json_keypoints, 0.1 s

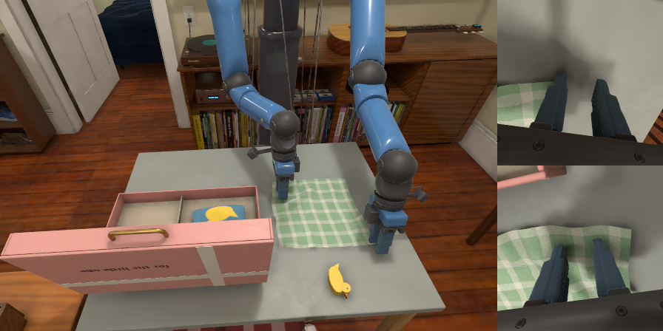R 492 -68 18, 17 0 -99, -99 1 -17, 30. L 692 150 20, 25 0 -97, 97 -1 25, 30. Base. Camera 1067 -193 662, -74 3 -68, 6 100 -2
{"right": {"points": [472.2, -67.8, 136.2, 516.8, -68.4, 22.1, 468.0, -67.7, 13.8]}, "left": {"points": [661.1, 150.1, 135.8, 715.6, 149.4, 26.1, 667.7, 149.7, 13.5]}, "base": [0.0, 0.0, 0.000]}

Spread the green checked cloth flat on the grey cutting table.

{"right": {"points": [482.2, -67.9, 153.9, 524.4, -69.0, 38.9, 475.3, -68.6, 31.6]}, "left": {"points": [661.2, 149.1, 143.3, 713.3, 148.9, 32.4, 665.0, 149.2, 20.8]}, "base": [0.0, 0.1, 0.000]}
